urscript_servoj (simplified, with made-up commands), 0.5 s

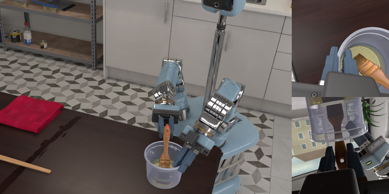R joints -57 60 -14 43 38 15 138, 565 420 909, 52 84 -16, -85 52 -3, 23. L joints 12 22 -23 45 10 65 -27, 607 557 886, 66 11 -74, 17 -99 0, 12. Torso joints 239. Camera 1167 1183 1625, -48 -71 -51, -85 52 6
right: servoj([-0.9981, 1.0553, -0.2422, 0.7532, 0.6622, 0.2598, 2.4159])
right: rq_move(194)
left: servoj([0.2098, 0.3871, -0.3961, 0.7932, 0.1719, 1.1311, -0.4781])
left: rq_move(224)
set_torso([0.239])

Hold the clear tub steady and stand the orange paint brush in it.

right: servoj([-1.0009, 1.0545, -0.2461, 0.7541, 0.6615, 0.2613, 2.4201])
right: rq_move(142)
left: servoj([0.2093, 0.3880, -0.3966, 0.7913, 0.1708, 1.1329, -0.4772])
left: rq_move(228)
